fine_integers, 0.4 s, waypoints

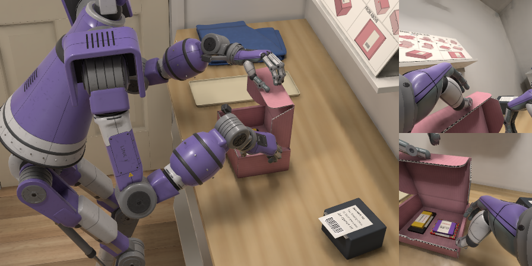R 463 -121 841, -3 47 -88, 100 -1 -4, 57, tips 15 11 124, 21 83 125, 4 83 125, -12 83 122. L 521 -20 998, 37 -72 -59, -61 29 -74, 22, tips 15 -28 124, 21 -64 125, 4 -64 125, -13 -65 121. Base. Camera 56 -1505 2023, 14 78 -61, 99 -17 0
46274,-12079,84070,-19514,-19133,-4537,5651,1494,1141,12434,2101,8307,12526,381,8275,12514,-1249,8283,12189,52104,-2006,99846,-11994,25041,-14092,2154,1518,-2780,12367,2117,-6436,12510,400,-6431,12525,-1252,-6493,12146,0,0,0

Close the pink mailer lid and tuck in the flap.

46185,-11907,83031,-19563,-19232,-4603,5367,830,1490,12459,2102,8202,12551,379,8220,12511,-1250,8266,12187,53526,-1297,99646,-15615,26027,-13686,4229,1194,-1290,12471,2119,-7194,12511,398,-7197,12526,-1254,-7259,12147,-4,-2,0
